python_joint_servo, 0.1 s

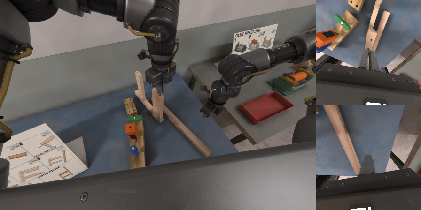R joints 107 44 -127 137 -64 -9 -35, 369 -298 135, 0 -1 -100, 52 -85 1, 0. L joints 121 -10 -108 94 -64 29 50, 442 -66 291, 0 0 -100, 56 -83 0, 6. Torso joints 733. Base. Camera 121 -10 657, 55 -8 -83, -14 -99 0
right.servo_j([1.869, 0.764, -2.213, 2.384, -1.120, -0.154, -0.603])
right.gripper.move(0.000)
left.servo_j([2.113, -0.170, -1.877, 1.646, -1.123, 0.499, 0.867])
left.gripper.move(0.006)
torso.move(0.733)
base.move(0.000, 0.000, 0.000)

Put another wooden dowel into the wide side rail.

left.servo_j([2.093, -0.173, -1.884, 1.653, -1.117, 0.477, 0.875])
left.gripper.move(0.000)
